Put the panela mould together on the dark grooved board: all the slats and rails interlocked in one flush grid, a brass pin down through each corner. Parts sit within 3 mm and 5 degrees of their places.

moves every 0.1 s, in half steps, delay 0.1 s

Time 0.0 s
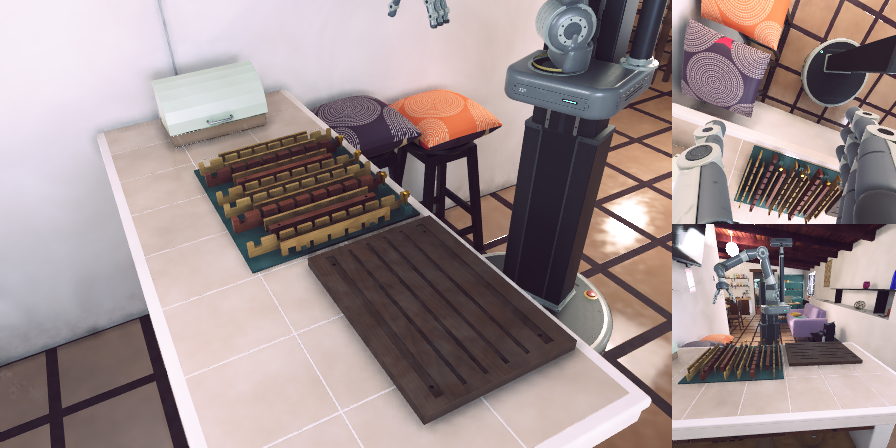C535 R554615680500600500571500430152t500408676i530590678m500590678r470590678e607511604

hold
B505500504
B517500515
B532501530
B544502543
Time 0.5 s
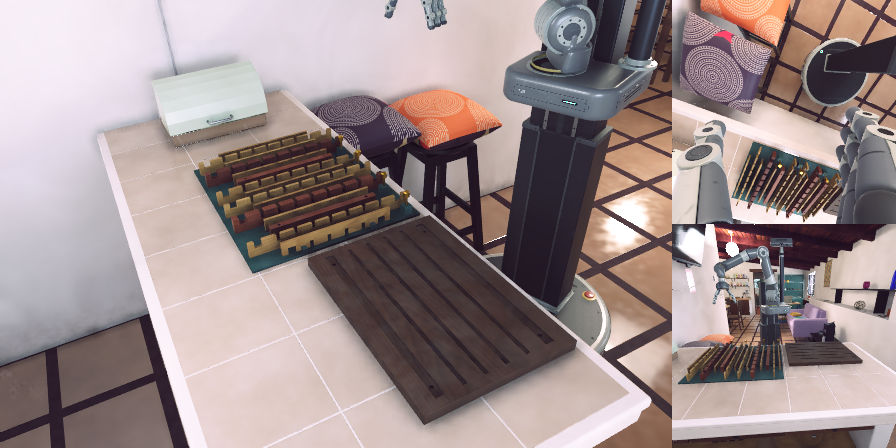C535 R549615675500600500573500432152t500408676i530590678m500590678r470590678e605511601

R494500492 B552502549
B554502549
B550502547
B541502540
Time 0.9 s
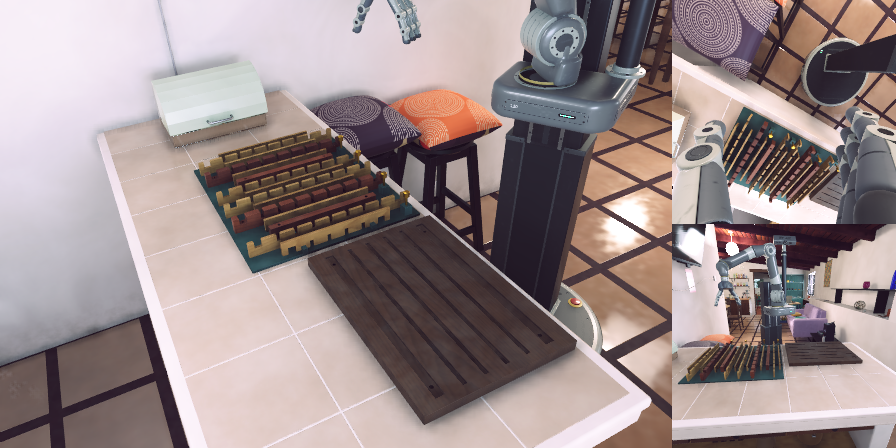C535 R522615637500600500583500445152t500408676i530590678m500590678r470590678e589511573

B528501526
B513500510
R504500510
hold
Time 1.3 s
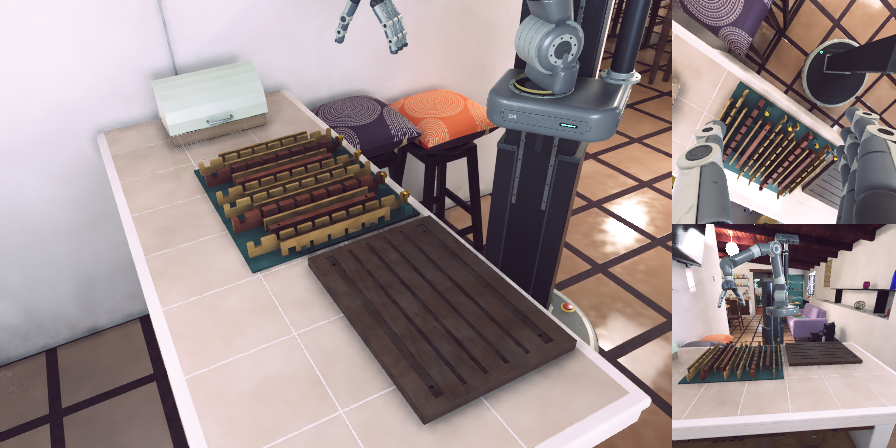C535 R515615625500600501586500449152t500408676i530590678m500590678r470590678e585511565

hold
hold
hold
hold
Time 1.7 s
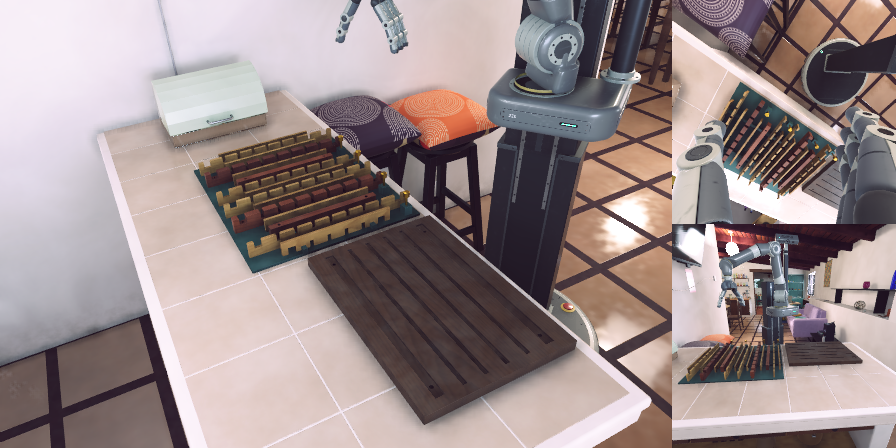C535 R516615626500600500586500449152t500408676i530590678m500590678r470590678e585512565

R496500499500496500500t500503500i500497500m500497500r500497500
R490500496500490500500t500511500i500489500m500489500r500489500
R483500495500482500500t500511500i500488500m500488500r500488500
R476500493500476500500t500510499i500489499m500489499r500489499
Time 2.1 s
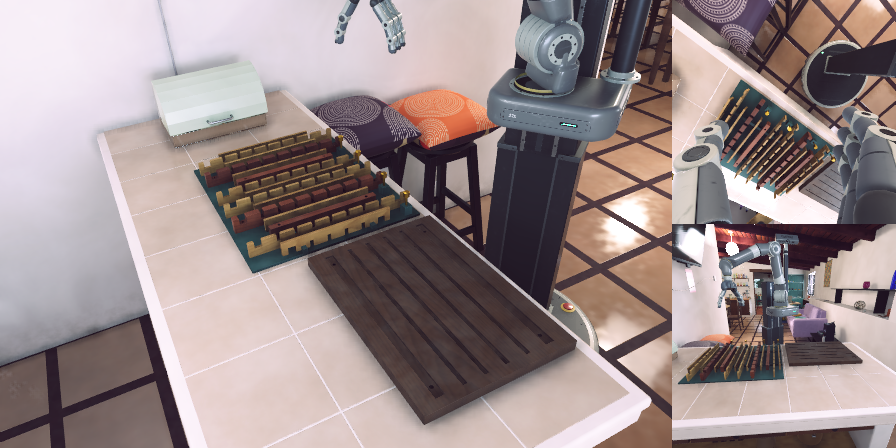C535 R514615626500600500590500455140t500416677i530580679m500580679r470580679e584512565

R469500489500470500500t500508499i500490499m500490499r500490499
R464500488500466500500t500507500i500489500m500489500r500489500
R464500488500464500500t500506500i500488500m500488500r500488500
R463500489500464500500t500507500i500488500m500488500r500488500
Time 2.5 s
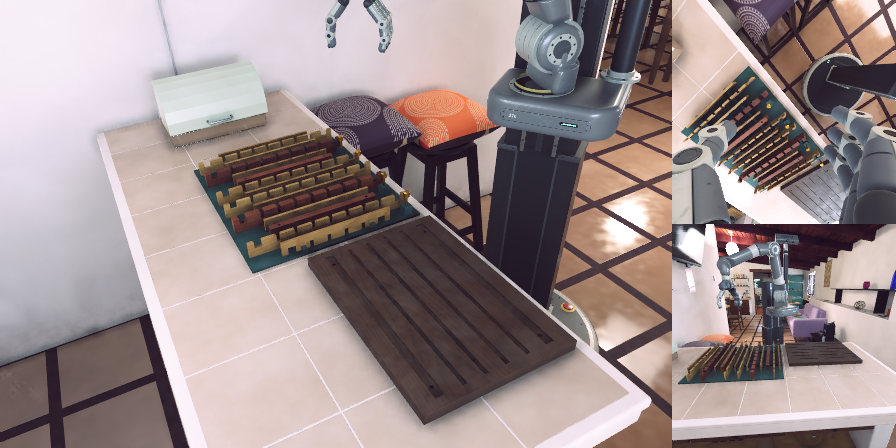C535 R507615624500600500597500476122t500424676i530570678m500570678r470570678e580513565

R464500488500464500500t500508500i500488500m500488500r500488500
R464500488500464500500t500508499i500488500m500488500r500488500
R464500488500464500500t500509499i500488500m500488500r500488500
R465500491500464500500t500509499i500488500m500488500r500488500
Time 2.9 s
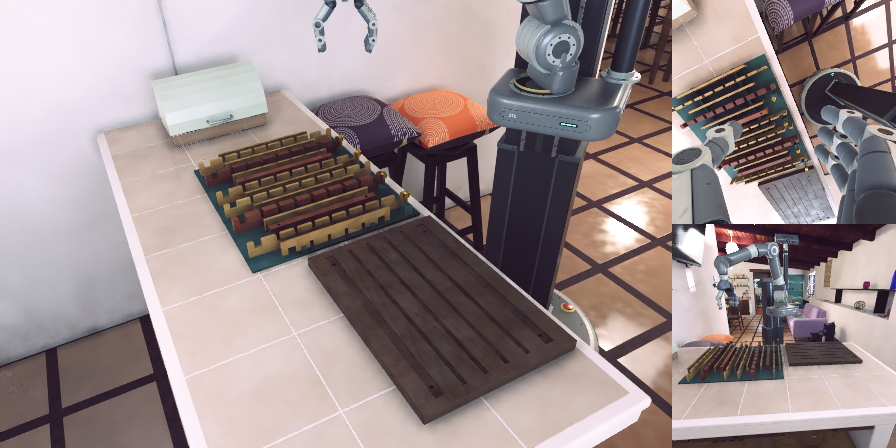C535 R499615621501600500600499504100t500432676i530555678m500555678r470555678e575516565

R463500489500464500500t500510500i500488500m500488500r500488500
R464500488500466500500t500511500i500488500m500488500r500488500
R464500488500466500500t500511500i500488500m500488500r500488500
R464500488500464500500t500511500i500488500m500488500r500488500
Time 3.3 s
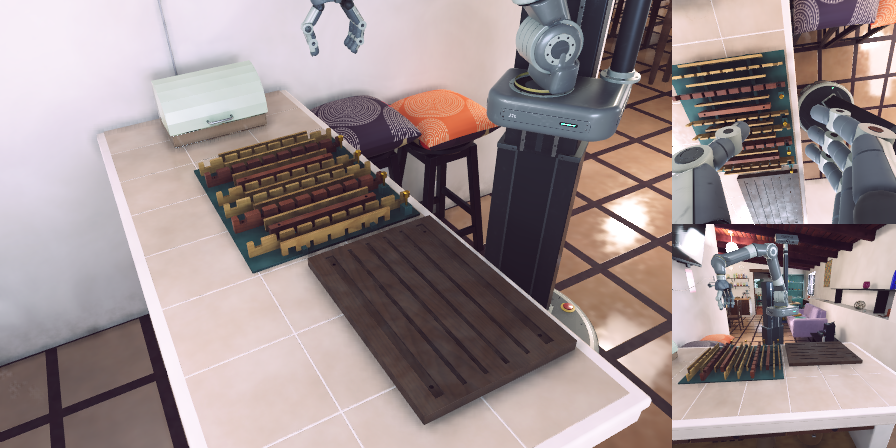C535 R491615619502600501595498531075t500443676i530541678m500541678r470541678e570518565

R463500489500464500500t500512500i500488500m500488500r500488500
R464500488500464500500t500512500i500488500m500488500r500488500
R466498489500464500500t500512500i500489500m500489500r500489500
R464500488500464500500t500512500i500495500m500495500r500495500
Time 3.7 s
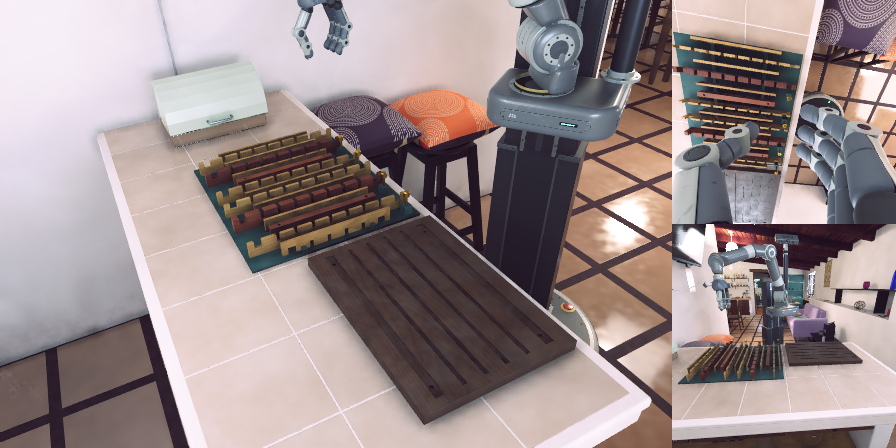C535 R483615616502600501583498556049t500455676i530528678m500528678r470528678e565521566

R463500489499464501500t500512500i500496500m500496500r500496500
R463500489499464501500t500512500
R466500489500466500500t500512500
R466502486500466500500t500503499i500497499m500497499r500497499
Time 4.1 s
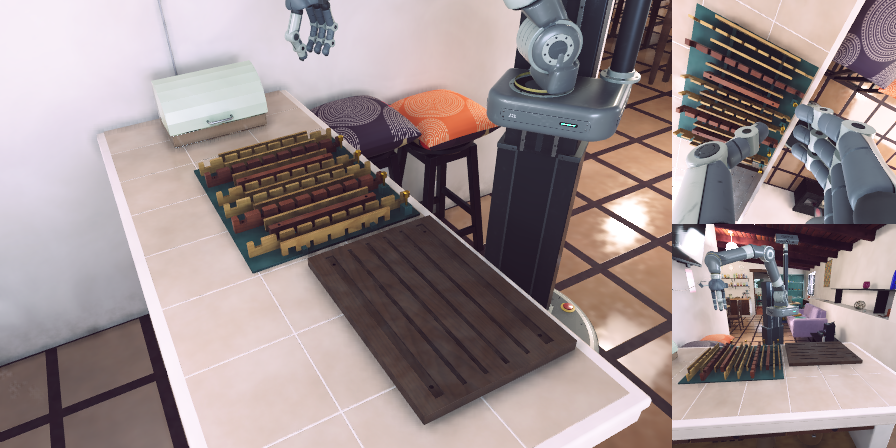C535 R475615614502600501564498577031t500468676i530523678m500523678r470523678e560524567

R464504488501464501500t500510497i500493498m500493498r500493498
R465506491501464501500t500502500i500499500m500499500r500499500
R463508489500464500500t500510498i500497499m500497499r500497499
R463510489500464500500t500499501i500504501m500504501r500504501e479518513
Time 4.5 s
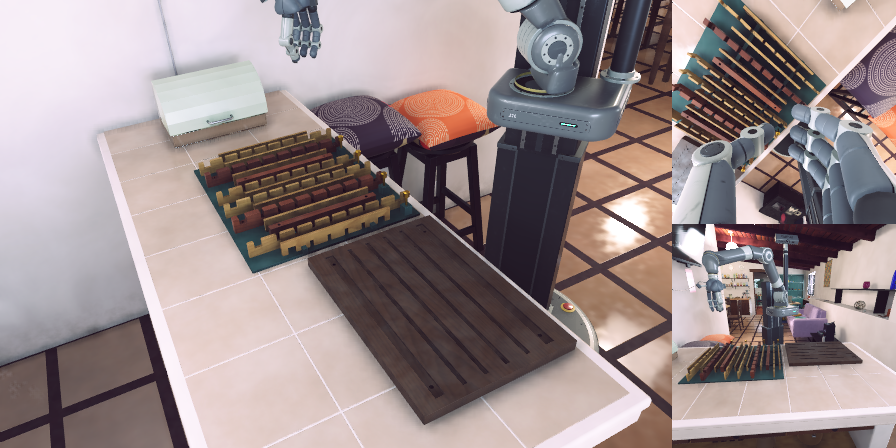C535 R467616611501600502541498591020t500475675i530519677m500519677r470519677e555528568

R464516488500464500500t500500501e480518514
R466518489501464501500
R464524488501464501500
R464528488500464500500
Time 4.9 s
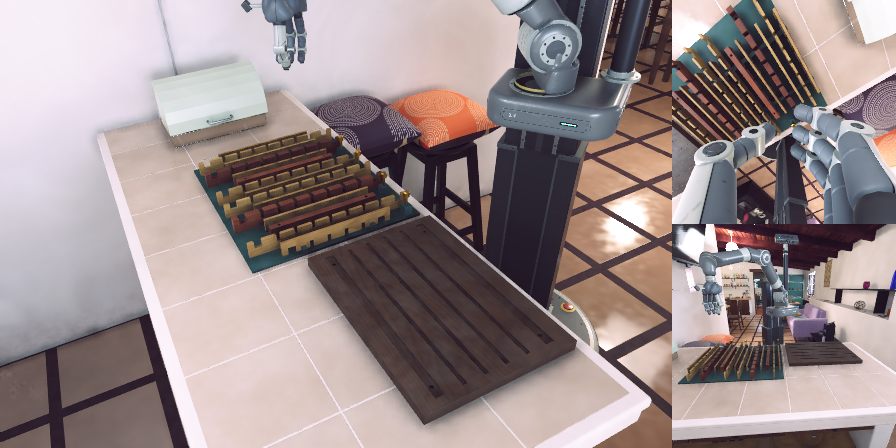C535 R459620608501600503514497599022t500476675i530522678m500522678r470522678e550532571

R464536488500464500500
R464544488499466501500
R464556488500466503500
R465568491501464501500
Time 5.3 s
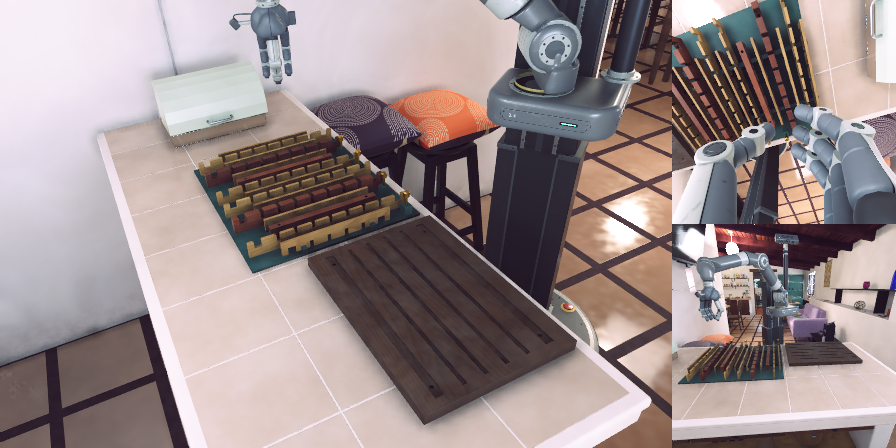C535 R451628606500600503487497599023t500476676i530522678m500522678r470522678e544539573

R467584490501466501500
R470596490499470501500
R477602492499478501500
R483604495501484501500
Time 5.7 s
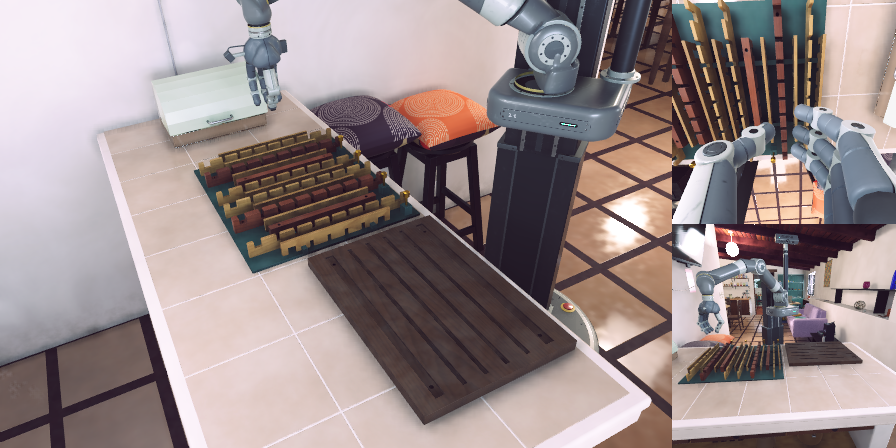C535 R444648604500600503463497593023t500476676i530522678m500522678r470522678e536549574

R490600496501490501500
R494594497500494503500
R497578500500496503500
R500556500
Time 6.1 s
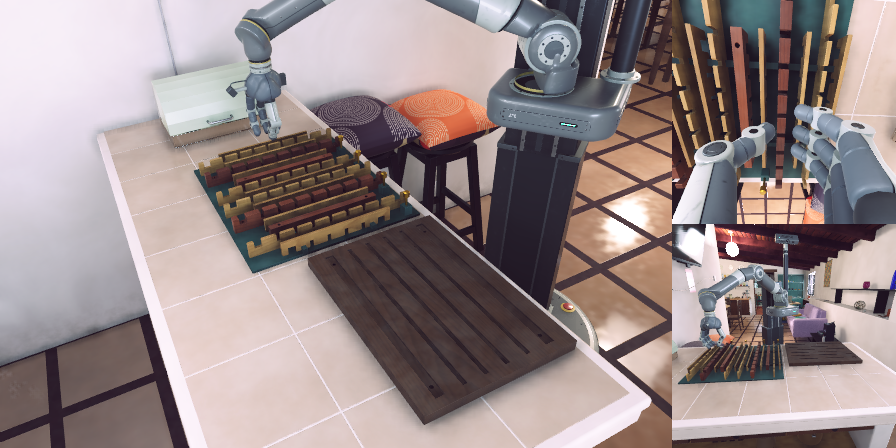C535 R442669603499600503456497590023t500476676i530522678m500522678r470522678e530559575

R501530499
R501512499
hold
hold
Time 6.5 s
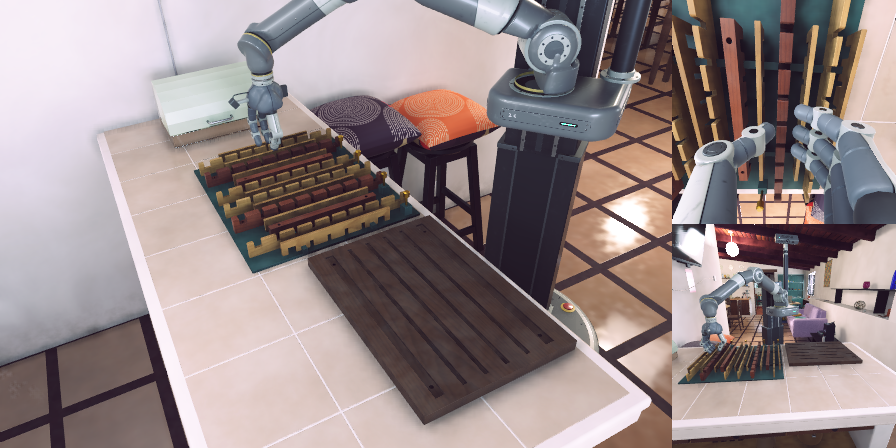C535 R442675603499600503456497590023t500476676i530522678m500522678r470522678e528563576

hold
R501522499
R501542499
R501544499e493520510
R500532500
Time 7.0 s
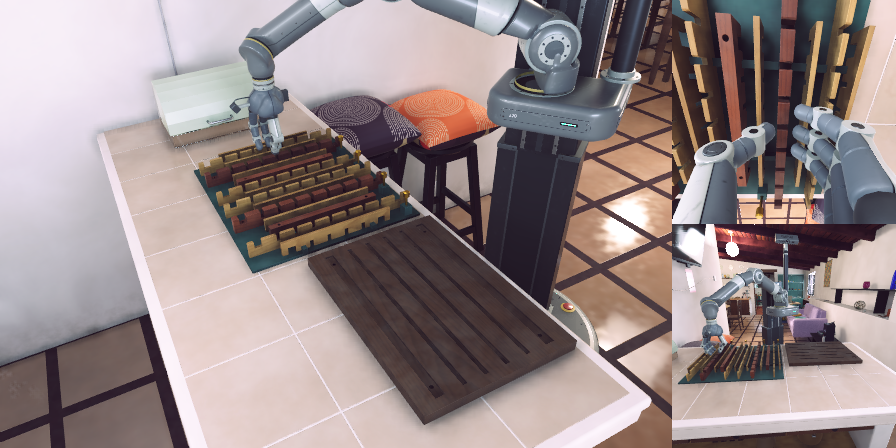C535 R442680602499600503456497590023t500476676i530522678m500522678r470522678e527565576

R501522501
R500518500
hold
hold
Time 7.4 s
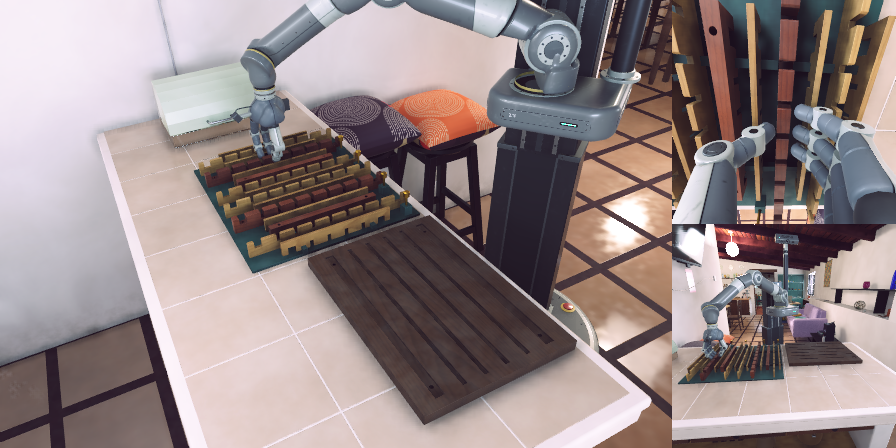C535 R442686603499600503456496590023t500476676i530522678m500522678r470522678e526568577

Rt500504500i500496500m500496500r500496500
hold
Rt500504500i500495500m500495500r500495500
Rt500499500i500495500m500495500r500495500
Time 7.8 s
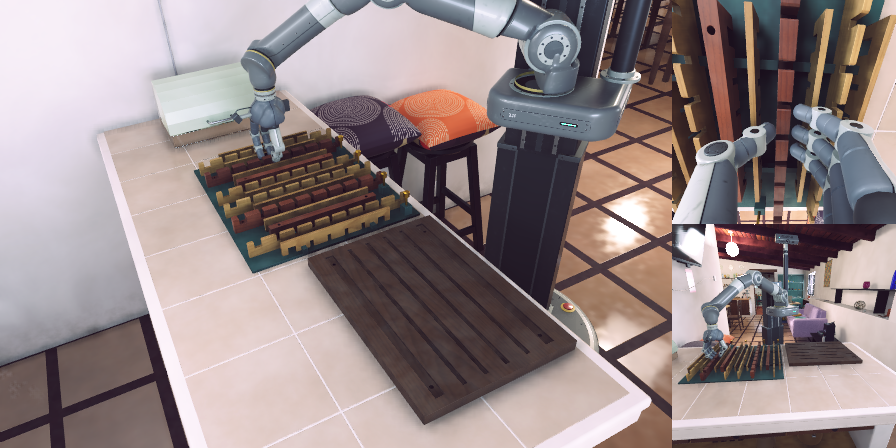C535 R442686603498600503456496590018t500478676i530520678m500520678r470520678e526568577

Ri500495500m500495500r500495500
R501500499t500501500i500500499m500500499r500500499
Rt500508498i500499499m500499499r500499499
Rt500514495i500498498m500498498r500498498
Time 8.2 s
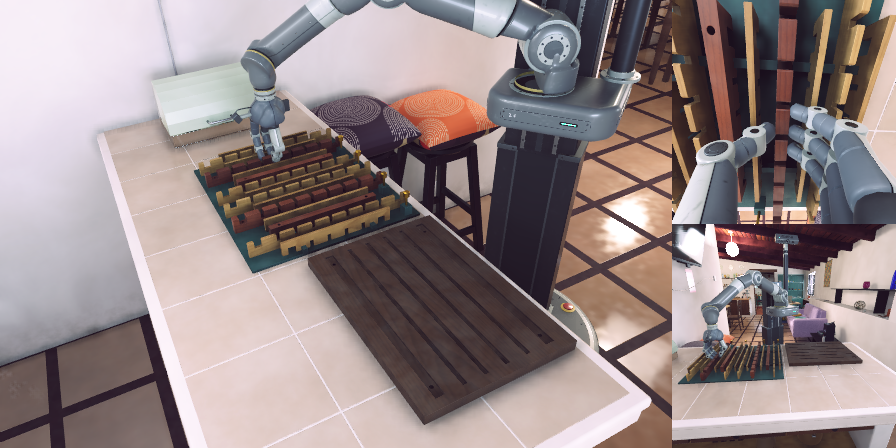C535 R442686603498600503456496590016t500477676i530516678m500516678r470516678e526568577

R500500500t500516494i500494498m500494498r500494498
Ri500493498
Rt500512495m500493498r500493498
hold
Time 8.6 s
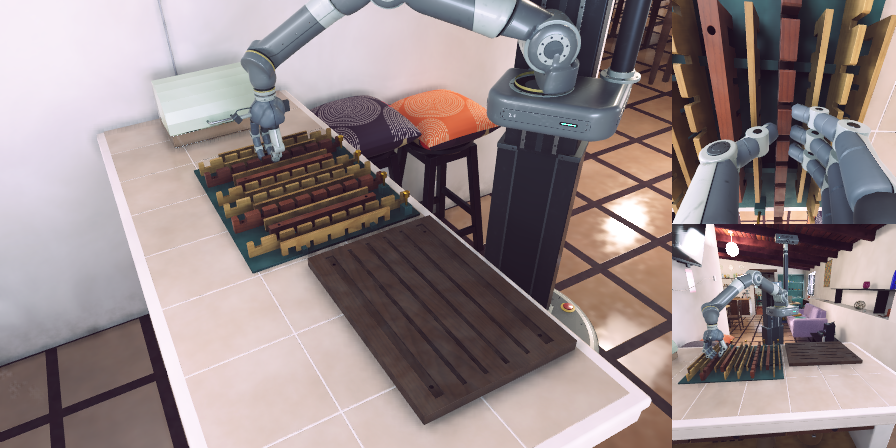C535 R442686603498600503456496590013t500481675i530517678m500517678r470517678e526568577

hold
R500488500
R500472500
R500446500
R503428497
R513426484500496500500
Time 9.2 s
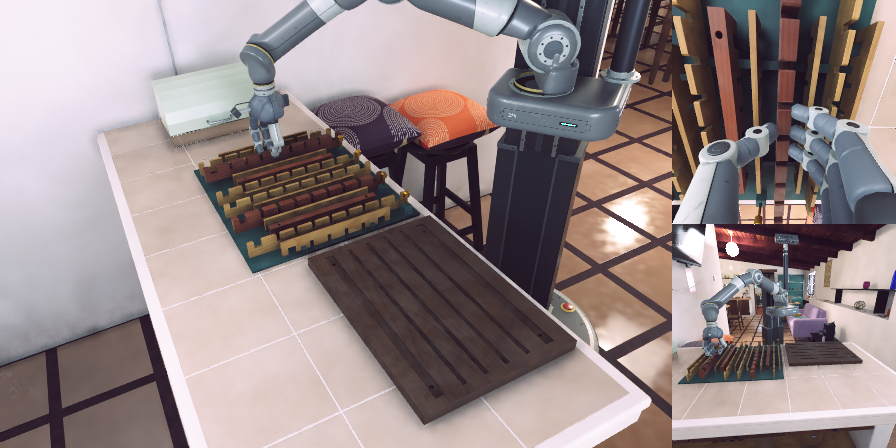C535 R442680603498600503456496590013t500481675i530517678m500517678r470517678e527565577

R528438469500490500500
R547458446499484499500
R561476429499478499500
R571490419500474497500
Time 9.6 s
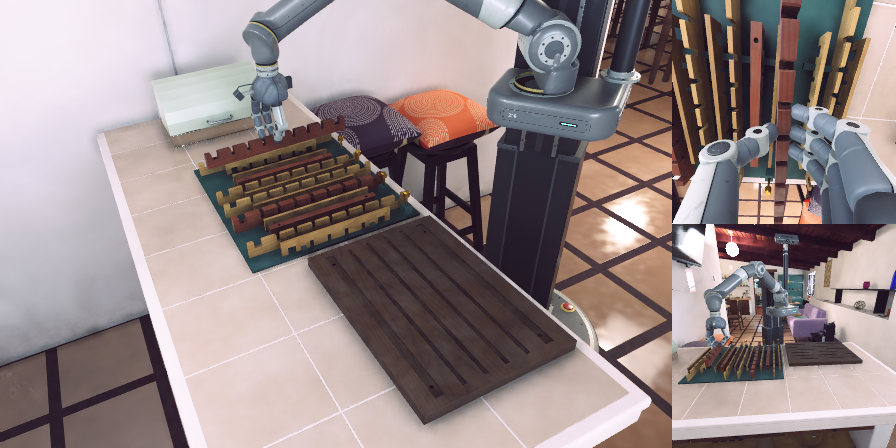C535 R448667596498600503449496586013t500481675i530517678m500517678r470517678e534551573

R573496417500472497500
R573500417499472499500
R571500419499472499500
R573498420500474497500e539460480
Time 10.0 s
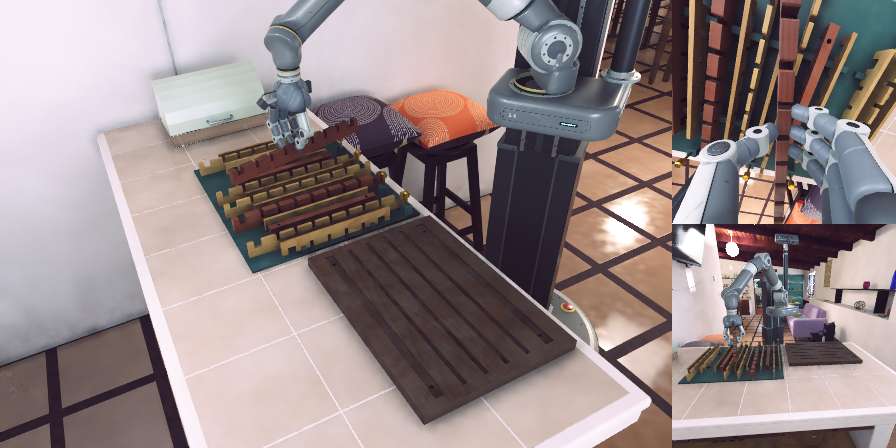C535 R464666578497600502433497574013t500481675i530517678m500517678r470517678e544538565

R573498417500474497500
R573498417500474497500
R573498417499472496500
R573500417499472496500
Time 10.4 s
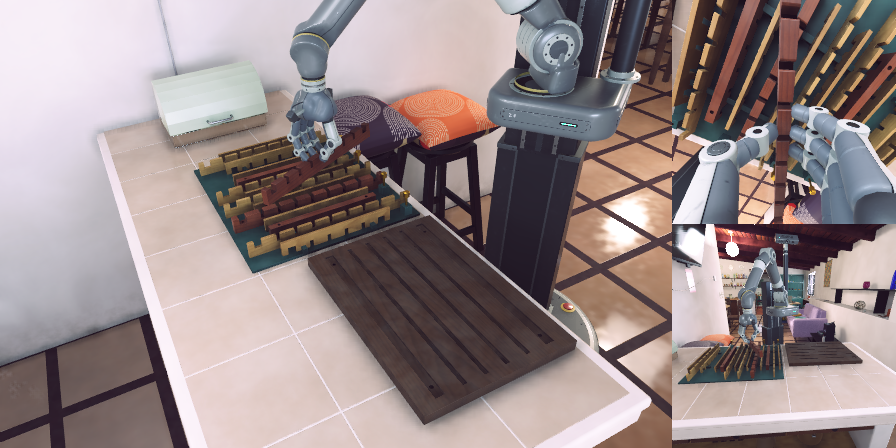C535 R480666560498600502419497558013t500481675i530517678m500517678r470517678e553529560

R571500419499474499500
R571498419499474499500
R571498416500472497500
R571498416500472497500
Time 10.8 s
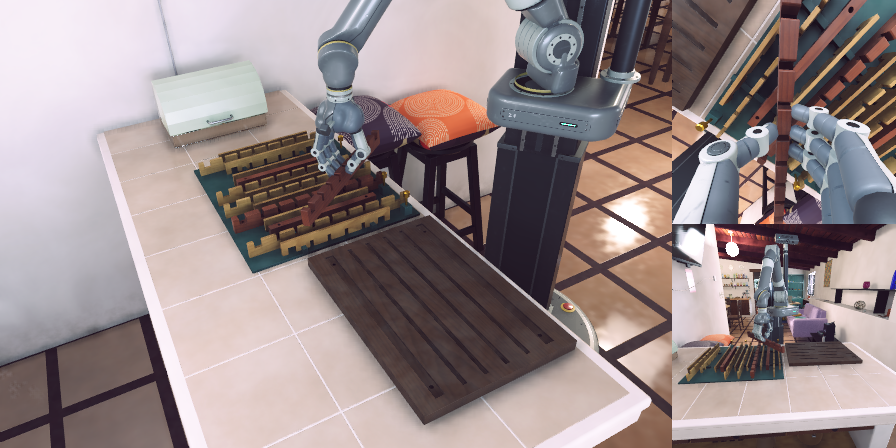C535 R496666542499600501409498540013t500481675i530517678m500517678r470517678e561524554

R573500417500474497500
R571498419500474497500
R571498419500474497500e525490480
R573498417499472499500
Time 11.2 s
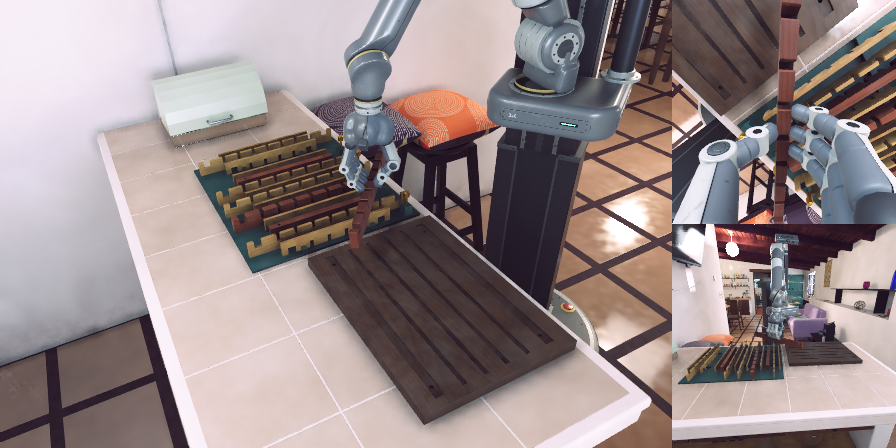C535 R512666523500600501402500520013t500481675i530517678m500517678r470517678e569520548

R573500420499472499500
R573500417499474499500
R571500416501474499500
R570498417501472499500
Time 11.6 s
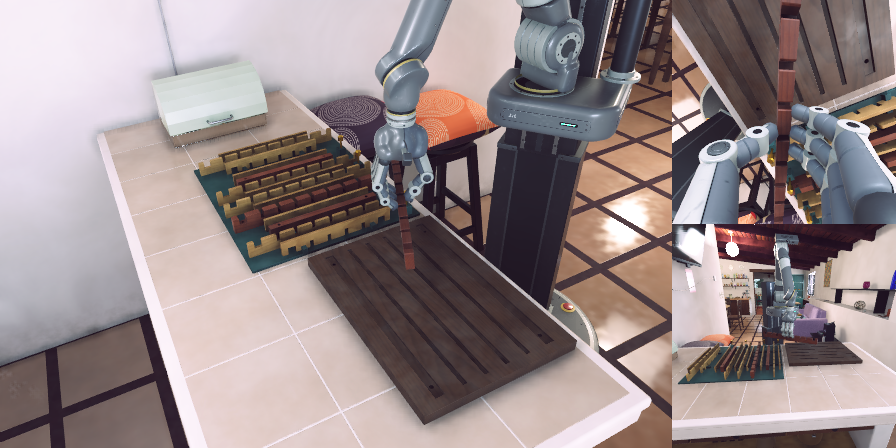C535 R528666505500600501400500500013t500481675i530517678m500517678r470517678e574518542

R571498419500474497500
R573498420500474497500
R573500417499472499500
R571502416499474499500
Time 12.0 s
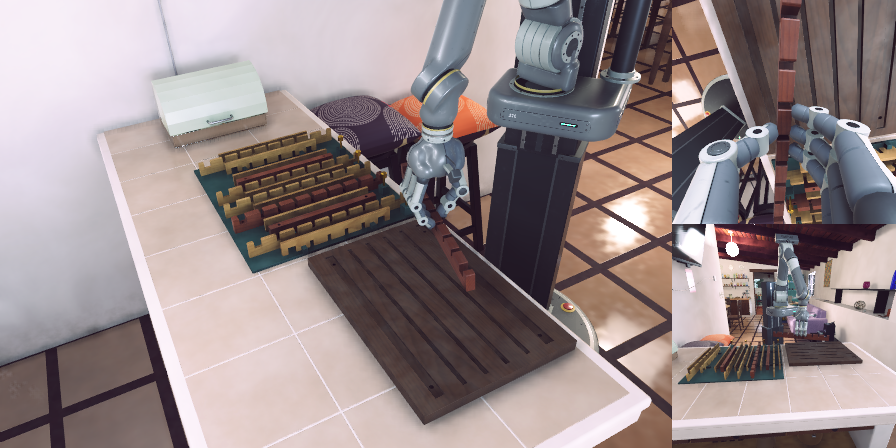C535 R543666487501600502402501479013t500481675i530517678m500517678r470517678e579519534

R570506420500474497500e501514462
R560524433500476497500e492522456
R546540444499482499500e490528451
R529550467500490500500e485530455
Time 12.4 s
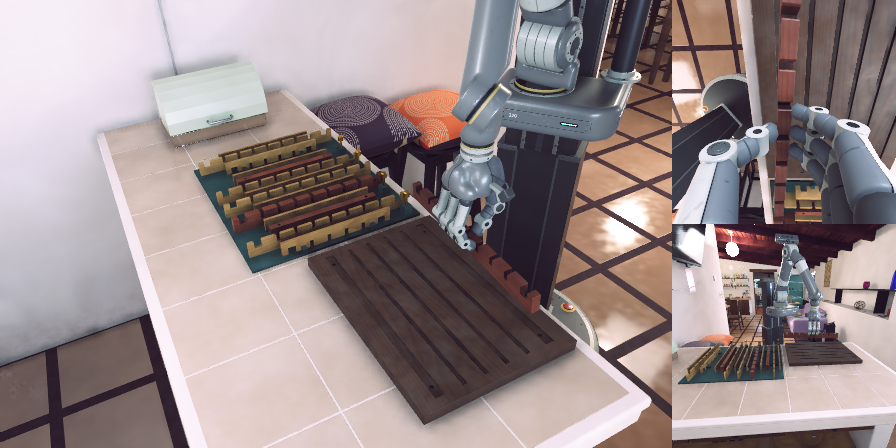C535 R558669470502600502408502460013t500481675i530517678m500517678r470517678e580522525

R511548489
R501532499
R499512501497500500500
hold
